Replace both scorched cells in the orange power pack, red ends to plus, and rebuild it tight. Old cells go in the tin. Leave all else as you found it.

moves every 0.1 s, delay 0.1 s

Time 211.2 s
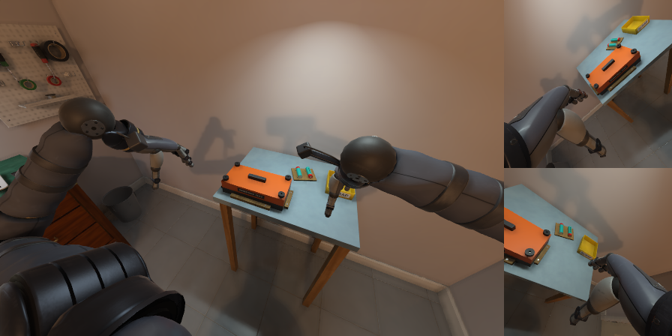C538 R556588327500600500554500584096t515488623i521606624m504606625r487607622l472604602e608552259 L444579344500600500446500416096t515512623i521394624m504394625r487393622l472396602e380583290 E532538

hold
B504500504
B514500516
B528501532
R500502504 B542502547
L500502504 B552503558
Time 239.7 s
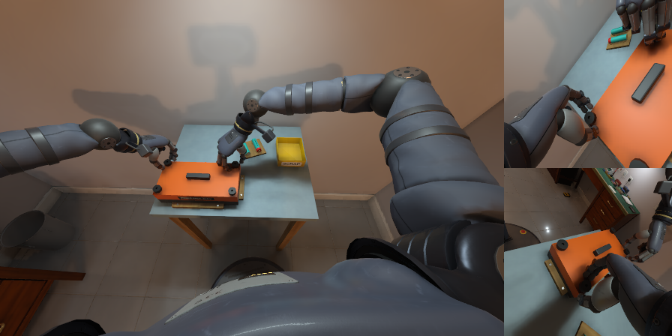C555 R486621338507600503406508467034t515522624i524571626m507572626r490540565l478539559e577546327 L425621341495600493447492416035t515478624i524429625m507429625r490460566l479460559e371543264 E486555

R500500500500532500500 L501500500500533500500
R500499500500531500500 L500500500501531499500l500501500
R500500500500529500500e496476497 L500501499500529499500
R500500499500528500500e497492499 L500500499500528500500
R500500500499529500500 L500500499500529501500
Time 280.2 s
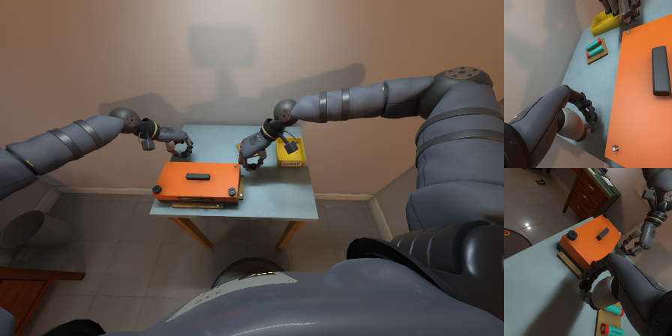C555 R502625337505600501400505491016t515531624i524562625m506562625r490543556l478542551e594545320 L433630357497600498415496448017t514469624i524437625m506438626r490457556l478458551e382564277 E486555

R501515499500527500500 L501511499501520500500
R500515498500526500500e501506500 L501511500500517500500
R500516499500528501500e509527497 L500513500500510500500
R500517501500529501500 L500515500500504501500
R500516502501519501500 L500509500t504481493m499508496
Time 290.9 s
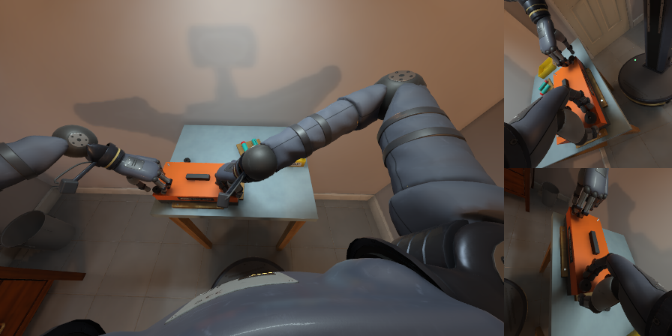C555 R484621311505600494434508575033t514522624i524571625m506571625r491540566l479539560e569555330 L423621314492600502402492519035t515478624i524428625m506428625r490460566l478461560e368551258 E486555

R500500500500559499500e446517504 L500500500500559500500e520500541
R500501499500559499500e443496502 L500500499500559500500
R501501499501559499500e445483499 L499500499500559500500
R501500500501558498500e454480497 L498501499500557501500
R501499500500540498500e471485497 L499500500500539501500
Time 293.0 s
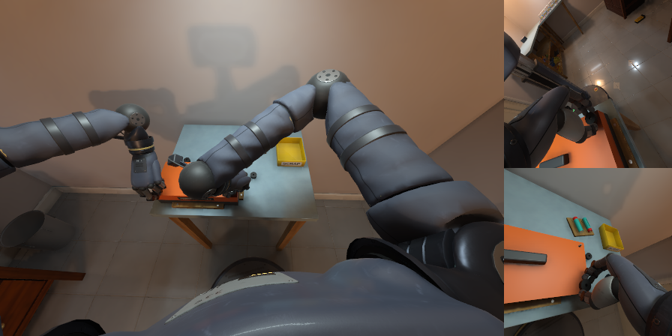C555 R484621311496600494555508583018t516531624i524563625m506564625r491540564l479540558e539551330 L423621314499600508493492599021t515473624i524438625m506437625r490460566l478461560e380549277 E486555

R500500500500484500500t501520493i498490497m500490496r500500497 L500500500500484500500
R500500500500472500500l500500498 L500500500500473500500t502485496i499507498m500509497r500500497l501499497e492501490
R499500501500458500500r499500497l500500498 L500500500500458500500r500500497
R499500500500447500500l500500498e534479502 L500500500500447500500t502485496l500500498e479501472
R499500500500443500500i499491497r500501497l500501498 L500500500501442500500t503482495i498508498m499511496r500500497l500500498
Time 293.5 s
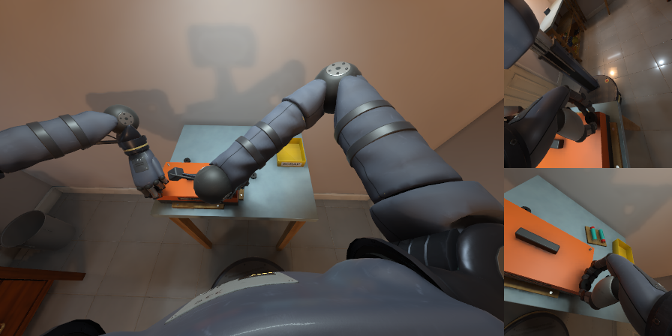C555 R484621311500600492507508599017t516531624i523563625m506563625r490540560l479540554e549545331 L423621314495600506445492583018t514471624i524439625m506438626r490460561l479460555e374551269 E486555

R499500500499442500500e549480498 L500500500501441500500t503480494i498509497m499512495l500500498e477500462
R499500499499442500500t500518494i499492498m499491497r500501498l500501498 L499500500500442500500t503479493r500499497l500499498
R499500499500443501500t501520493i499491497m499490496r499501499e540480492 L499500501500443499500l500499498e484496460
R500500499500446501500l500501499 L499500501501446500500l500499498
R500500499499451500500t501520493r500502499 L499500500501451500500t503480493r499499499
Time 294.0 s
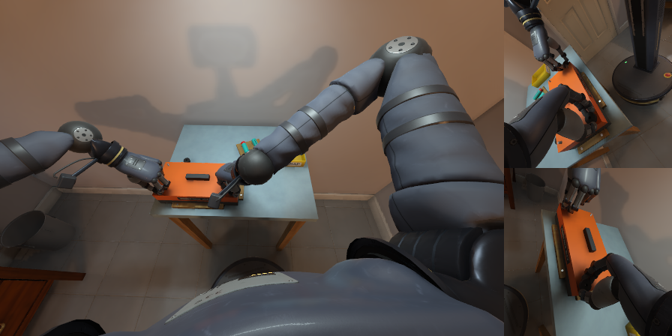C555 R484621311507600496416508554017t516531624i524563625m506563625r490541557l478541551e570534327 L423621314492600499401492492017t515470624i524438625m506438626r490459557l478459552e364549249 E486555

R499500499499465500500e497471493 L499500500501464499500
R499500499499478501500 L499500500501478499500
R499500499500485500500 L499500499500485500500r500498499
R499500499500486500500 L500500499500486501500t502483495m500511495l500499499
R500500499499486500500 L500500499500486501500t502482494m500512495
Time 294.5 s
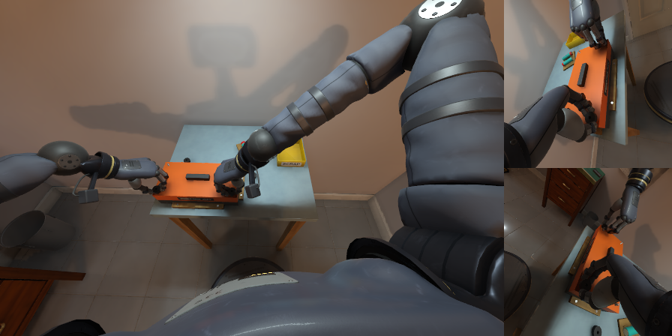C555 R484621311508600500400508505017t515531624i524562625m505563625r490543556l478542551e565521324 L423621314494600496418493443017t515470624i524438625m506438626r490457556l478459551e362549242 E486555

R500500499500486500500e478476492 L499500499500486500500t502480494e499496496
R499500499501487500500e491493497 L499500499500486500500
R499500500500486500500 L500500499500486500500
R499500499500480500500e530546514 L499500499499481500500
R499500499500472500500e535564516 L499500500499473500500
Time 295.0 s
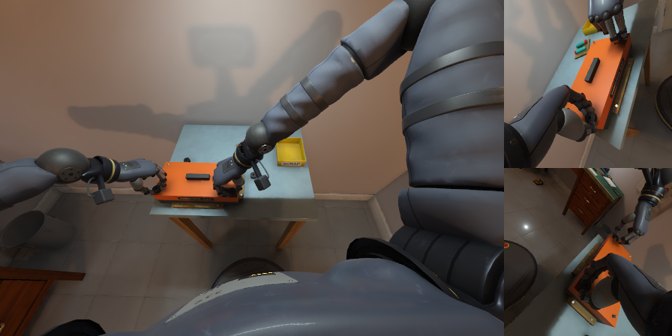C555 R484621311508600502403508478017t516531624i524562625m505563625r490543556l478542551e566524325 L423621315496600494437493423017t515470624i524438625m506438626r490457556l478458550e362548240 E486555

R500500499499468500500e525567512 L499500500500468501500
R500500499499465500500e510555507 L499500499500466501500
R500500499500461500500 L499500499500461500500
R500500499500457499500 L499500499500457500500
R500500499500452499500 L499500499499452500500
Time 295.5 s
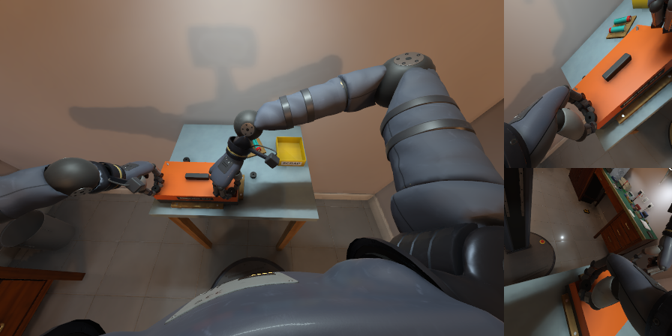C555 R484620311505600506435508424017t516530624i524562625m505562625r490543556l478542551e568547329 L423620314499600492495492400017t515470624i524438625m506438626r490457556l478458550e363549244 E486555

R501500499500446500500e462510505 L499500499499446500500
R501500499500442500500t499521493i498492498m500492497 L499500499500442500500
R501500499500441499500e455502501 L499500499500442500500
R501500500501441499500 L499500498500442500500
R500500500501442499500e461496497 L500501498499442500500e525508540
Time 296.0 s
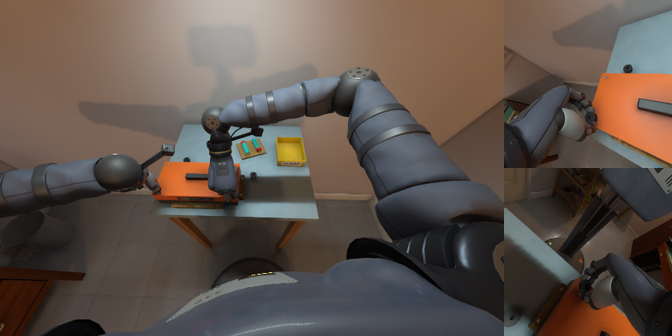C555 R484621311497600507531508405017t515531624i524562625m505563625r490543556l478542551e547551331 L423621314507600496582492444017t515470624i524438625m506438626r490457556l478458550e372554266 E486555

R500500499500457499500 L500500498499456501500
R500500499500479499500 L500500499499480501500e509499513
hold
Lt501486496i499506498m500509496
Rt499519493 L500500499t501487496
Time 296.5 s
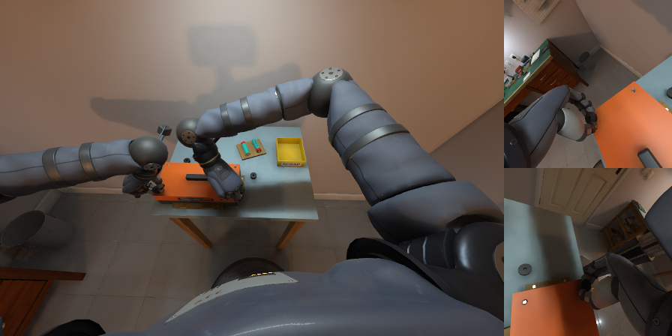C555 R484621311494600504573507432017t515531624i524563625m505563625r490543556l478542551e540551330 L423621314507600499599493490017t515470624i524438625m506438626r490457556l478458550e377555274 E486555

R500500499501501500500t500509498i499496499m500496499 Lt500494498i499503499m500504498
R500500499501502500500t500499500i500501500m500501500 L500500499500502500500t500499500i499500500m499500500
R500500499501507500500t500498500i500502500m500502500 L500500499501507500500t500501500i500498500m500498500
R500500499501515500500t500498500i500503500m500503500 L500500499500515499500t500502500i500497500m500497500
R500500500501530500500t500497500i500503500m500504500e518502502 L500500500500529499500t500503500i500497500m500497500
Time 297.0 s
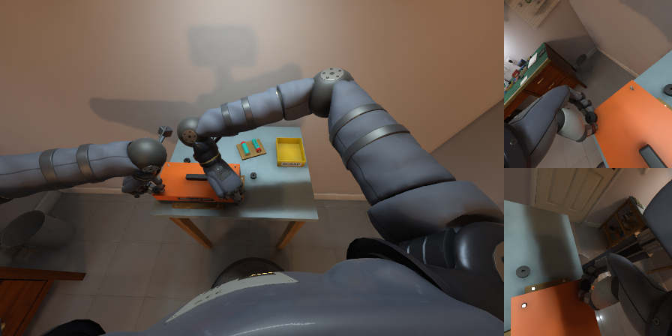C555 R484621311495600506564508424022t516528624i524565625m505565625r490543556l478542551e542551330 L423621314508600498597492479022t516473625i524436625m506436626r490457556l478458550e376554272 E486555

R500500500500546500500t500494500i500506500m500506500r500499502l500499502 L500500501500545500500t500507500i500493500m500492500r500502502l501502502
R501500500500556500500r500499504l501498503e539501503 L501500500500556500500t500505500r500503504l500501503e477491461
R501500500500558500500m501503500l501498505 L501499500501559500500m500496500r500502507l501502506
R500499501500557500500r500499506l500499503e544496498 L501499500501558500500l500501503e480492450
R500499500500556500500 L501499500500555499500r500500503l501502503
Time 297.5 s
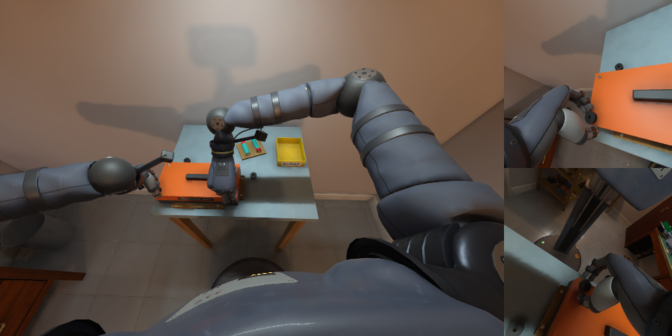C555 R484621311503600508473508404034t515522624i524571625m506571625r490541561l479539556e561551331 L423621314502600492537492408035t516478625i524429625m506428626r490460562l478460556e365550252 E486555

R500500501500551500500r500499505l500500502e536487494 L500499500500551499500r500500502l501501503e489490463
R500500501500545501500r500500502 L500499500501545499500t500499500r500500502
R500500501500541501500r500500502e517472494 L500499501501541499500r500500502
R500499500500538501500l500500502 L500500501501538499500r500500502l500500501
R500499500500534500500 L499499501501534499500
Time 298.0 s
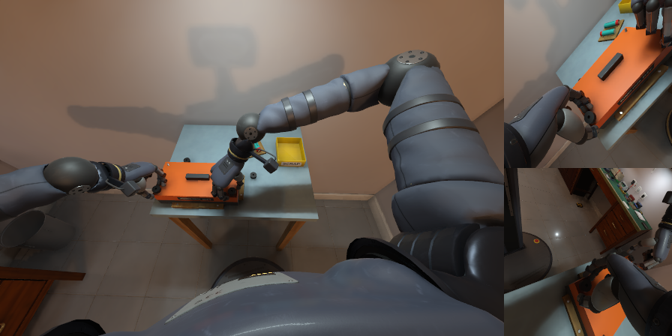C555 R484621312507600504411508456034t515522624i524571625m506571625r490541566l478539558e573539327 L423621314497600493456492410034t516478625i524429625m506428626r490460565l479461559e362547240 E486555

R500500499500531500500e503483497 L500500500500531500500
R500500499500530500500l501500501e508503499 L500500500500530500500
R500500500499532500500e514526500 L501500500500533500500e501506509
R500501501500537500500e512536501 L501500500500537500500
R500500502501540500500 L501500499500540500500
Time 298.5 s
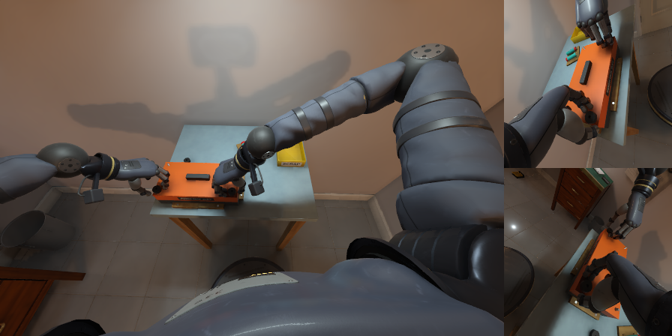C555 R484621311508600498401509515034t515522624i524571625m506571625r490541566l479539560e578544327 L423621314493600496413492452034t516477625i524429625m506428626r490460566l479461559e363548244 E486555

R499499502501544500500 L500500499500544500500
R499499501500550500500 L500500499500550500500
R499500501500554500500e466520508 L500500499500554500500e514502537
R500501501500557500500 L500500500500557500500
R500500500501559500500e448520505 L500500500500558500500e521500539
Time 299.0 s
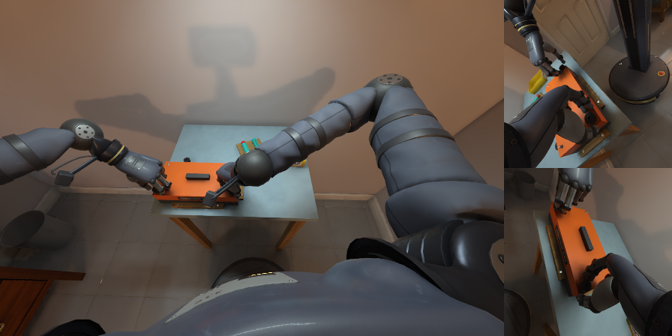C555 R484620311503600492453508588034t515522624i524571625m506571625r490541566l479539560e566556330 L423620314493600503409492541034t516477625i524429625m506428626r490460566l479461559e369550261 E486555

R501500499500559499500e445504503 L500501499500559500500
R501501499500559499500e445490500 L499501499500559500500
R501501500500559498500e449481497 L498501499500559501500
R500500499500548498500e463481497 L499499500500548501500
R500499499500525499500 L500499501500525501500
